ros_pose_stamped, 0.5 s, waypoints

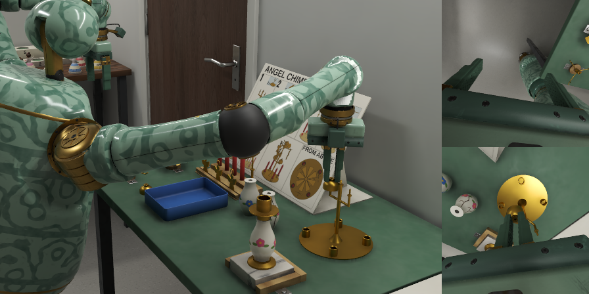R 591 -411 144, 0 0 -100, 78 -63 1, 11. L 390 366 203, 0 0 -100, 0 -100 0, 110. Base. Camera -240 -1266 636, 51 79 -35, 84 -54 1
right_pose: {position: {x: 0.5912, y: -0.4111, z: 0.1442}, orientation: {x: 0.902, y: 0.431, z: 0.002, w: 0.002}}
right_gripper: {position: 0.0108}
left_pose: {position: {x: 0.3897, y: 0.3660, z: 0.2026}, orientation: {x: -1.000, y: 0.000, z: 0.000, w: 0.000}}
left_gripper: {position: 0.1100}
base: {forward: 0.0000, left: 0.0000, turn_left: 0.000}

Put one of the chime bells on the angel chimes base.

right_pose: {position: {x: 0.5913, y: -0.4112, z: 0.1399}, orientation: {x: 0.902, y: 0.431, z: 0.000, w: -0.002}}
right_gripper: {position: 0.0003}
left_pose: {position: {x: 0.3897, y: 0.3661, z: 0.2024}, orientation: {x: -1.000, y: 0.000, z: 0.000, w: 0.000}}
base: {forward: 0.0000, left: -0.0001, turn_left: 0.000}
